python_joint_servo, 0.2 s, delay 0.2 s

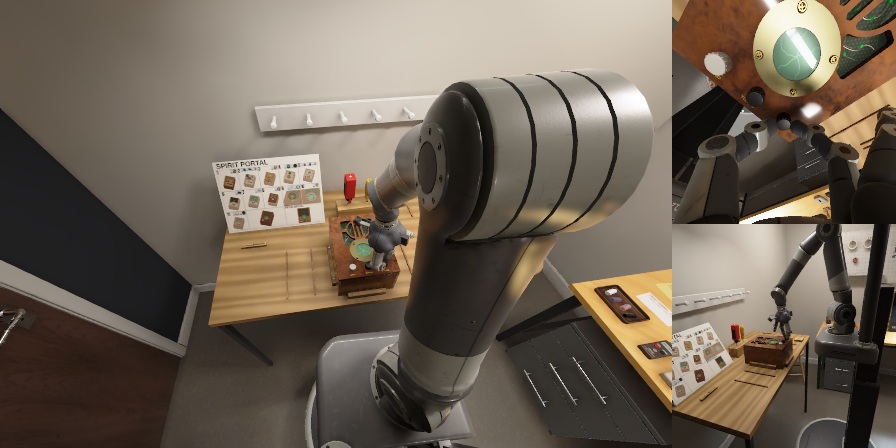R joints -30 7 -33 136 -18 49 29, 393 -44 166, -8 -12 -99, 75 -66 2, 16, tips 0 -21 175, 30 120 161, 0 19 177, -30 126 156. Torso joints 859. Base. Head -5 50. Camera 17 150 823, 63 -6 -77, -9 -100 0
arm.servo_j([-0.519, 0.128, -0.569, 2.369, -0.314, 0.864, 0.514])
arm.gripper.move(0.016)
arm.move_thumb(0.000, -0.021, 0.175)
arm.move_index(0.030, 0.120, 0.161)
arm.move_middle(0.000, 0.019, 0.177)
arm.move_ring(-0.030, 0.126, 0.156)
torso.move(0.859)
base.move(0.000, 0.000, 0.000)
head.move(-0.093, 0.881)

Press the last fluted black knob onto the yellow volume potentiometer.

arm.servo_j([-0.537, -0.005, -0.563, 2.314, -0.451, 1.074, 0.511])
arm.gripper.move(0.023)
arm.move_thumb(0.000, -0.024, 0.175)
arm.move_index(0.030, 0.123, 0.158)
arm.move_middle(0.000, 0.022, 0.178)
arm.move_ring(-0.030, 0.125, 0.157)
head.move(-0.094, 0.881)
